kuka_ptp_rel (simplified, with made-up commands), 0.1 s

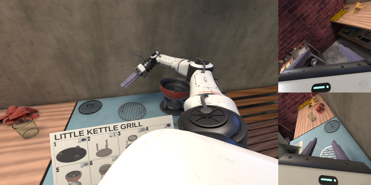R joints 69 90 -72 55 -37 77 -45, 457 -608 190, 60 51 -61, 22 -84 -49, 68. L joints 155 -6 55 130 -106 -97 38, 189 527 435, 80 33 -50, 15 -92 -37, 128. Torso joints 376. Base. Head -65 32. Camera 108 -81 527, 36 -77 -53, -91 -42 0

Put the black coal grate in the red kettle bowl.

R: PTP_REL {A1 -0.42, A2 -1.19, A3 0.06, A4 2.81, A5 -2.07, A6 -4.76, A7 2.73}
